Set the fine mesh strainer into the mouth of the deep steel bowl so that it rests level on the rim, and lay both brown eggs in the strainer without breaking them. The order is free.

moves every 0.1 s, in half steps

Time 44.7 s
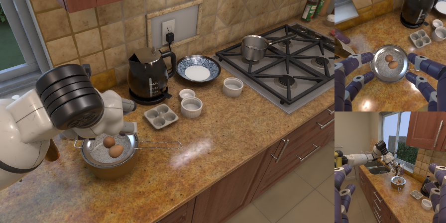C545 R611581354400507502502491600202t529383735i529616735m471616735r471384735e723676299 L456644380493582557599500513089t530557735i529443734m471443734r471557734e366634296

hold
hold
hold
hold
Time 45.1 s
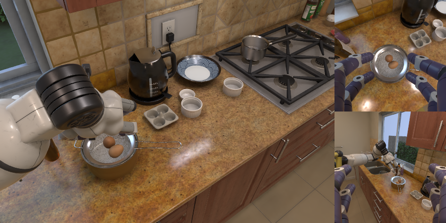C545 R611581354400507502502491600202t529383735i529616735m471616735r471384735e723676299 L456644380493582557599500513089t530557735i529443734m471443734r471557734e366634296

hold
hold
hold
hold
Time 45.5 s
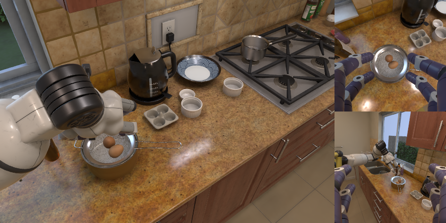C545 R611581354400507502502491600202t529383735i529616735m471616735r471384735e723676299 L456644380493582557599500513089t530557735i529443734m471443734r471557734e366634296

done
